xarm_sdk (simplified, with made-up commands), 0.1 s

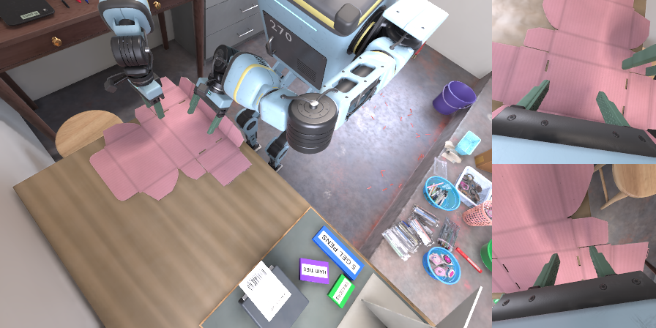R 538 -173 799, -2 12 -99, 1 -99 -12, 57. L 456 -37 816, 50 0 -87, -2 -100 -1, 90. Base. Camera 741 332 1448, -40 -23 -89, -71 69 15
right.set_servo_cartesian([537.6, -173.3, 799.4, -173.1, 1.4, 0.6])
right.set_gripper_position(437)
left.set_servo_cartesian([455.7, -37.4, 815.6, -179.6, -30.0, -1.1])
left.set_gripper_position(692)
base.move(0.0, 0.0, 0.0)

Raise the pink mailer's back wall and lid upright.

right.set_servo_cartesian([560.5, -219.7, 795.2, -159.4, 3.4, 1.6])
right.set_gripper_position(324)
left.set_servo_cartesian([465.7, -37.3, 802.2, -179.7, -30.1, -1.1])
base.move(0.0, 0.1, 0.0)
